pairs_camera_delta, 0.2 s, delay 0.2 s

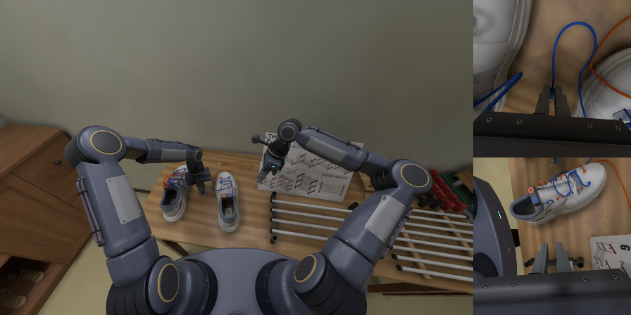R 94 82 629, -35 76 54, 19 -51 84, 13. L -168 164 779, 7 81 58, 95 -22 19, 8. Base. Head 0 49. Camera 1537, 0 -66 -75

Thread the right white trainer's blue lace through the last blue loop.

R: position x=+0 y=+0 z=+0 | L: position x=+10 y=-13 z=-46 rotation rx=+0.7 ry=-12.6 rz=-12.3 grip=-8 | base forward=+0 left=+0 turn_left=+0.0 | head pan=+0.1 tilt=+0.0
